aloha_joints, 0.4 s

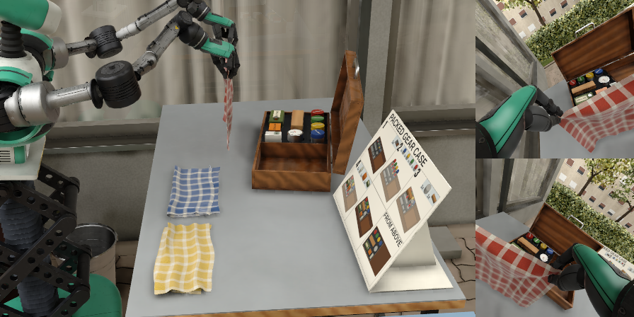R joints 108 15 -83 74 56 -78 71, 659 14 1108, 19 11 -98, 97 -15 17, 0, tips 14 39 125, 23 51 126, 7 52 126, -10 43 56, -22 42 51. L joints 89 38 -50 68 63 -73 17, 703 241 1114, 14 -15 -98, -98 11 -16, 0, tips 13 -41 125, 24 -48 125, 6 -50 126, -10 -43 56, -22 -42 51. Torso joints 236. Base. Camera 368 -1677 1702, 16 87 -46, 98 -20 -3
[1.560, 0.660, -0.871, 1.189, 1.098, -1.268, 0.296, 0.00, 0.013, -0.041, 0.125, 0.024, -0.048, 0.125, 0.006, -0.050, 0.126, -0.010, -0.043, 0.056, -0.022, -0.042, 0.051, 1.880, 0.264, -1.445, 1.291, 0.970, -1.355, 1.238, 0.00, 0.014, 0.039, 0.125, 0.023, 0.051, 0.126, 0.007, 0.052, 0.126, -0.010, 0.043, 0.056, -0.022, 0.042, 0.051, 0.236, 0.000, 0.000, 0.000]

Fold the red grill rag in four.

[1.504, 0.683, -0.877, 1.239, 1.069, -1.227, 0.316, 0.00, 0.016, -0.058, 0.119, 0.021, -0.041, 0.122, 0.005, -0.043, 0.122, -0.010, -0.043, 0.056, -0.022, -0.042, 0.051, 1.835, 0.268, -1.465, 1.298, 0.929, -1.324, 1.255, 0.00, 0.016, 0.057, 0.119, 0.022, 0.043, 0.123, 0.006, 0.044, 0.122, -0.010, 0.043, 0.056, -0.021, 0.041, 0.052, 0.236, 0.000, 0.000, 0.000]
